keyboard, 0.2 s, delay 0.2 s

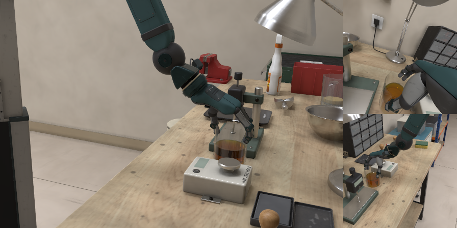R 160 300 843, 31 91 26, 77 -9 -63, 71, tips 15 3 125, 21 89 125, 4 89 125. Camera 1285, 1 29 96, 100 -4 0

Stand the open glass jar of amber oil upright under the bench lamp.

> z7 thumb 0 -9 0 index 0 7 0 middle 0 6 0
